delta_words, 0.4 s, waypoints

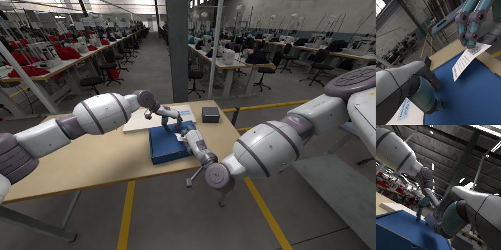R -11 434 426, -35 60 72, -18 -80 58, 21, tips 22 36 153, 29 77 155, 6 78 154. L -92 493 574, 3 100 7, -93 5 -37, 30, tips 21 -33 153, 30 -83 155, 6 -84 154. Base. Camera 580, 0 63 77, 100 0 0

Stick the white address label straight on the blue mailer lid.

R down 1 away 1 tipaway 1 close 7t499499500i500492499m500492500 L down 4 away 1 tipaway 0 open 1t498500500i500500500m500500500 B501500500
